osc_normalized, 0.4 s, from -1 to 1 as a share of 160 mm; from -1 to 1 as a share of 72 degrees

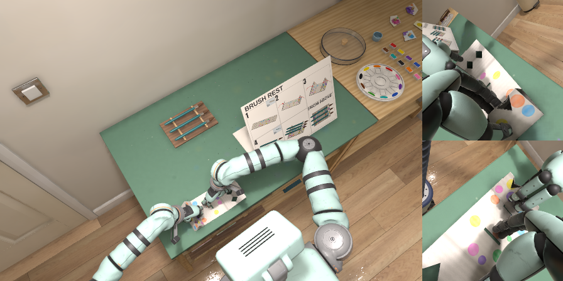R 459 -39 30, 2 -33 -94, -5 94 -33, 81, tips 13 -11 103, 18 89 104, 3 90 105. L 437 79 28, 0 0 -100, -6 100 0, 22, tips 13 -22 105, 18 -56 105, 3 -57 106. Base. Camera 112 133 1285, 41 -19 -89, -48 -88 -4

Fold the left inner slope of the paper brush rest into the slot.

[0.000, 0.000, 0.000, 0.000, 0.000, 0.000, -1.00, 0.000, 0.000, 0.000, 0.000, 0.000, 0.000, 0.000, 0.000, 0.000, -0.004, 0.018, -0.005, 0.000, 0.000, 0.000, 0.47, 0.000, 0.000, 0.000, 0.000, 0.000, 0.000, 0.000, 0.000, 0.000, 0.000, 0.000, 0.000]
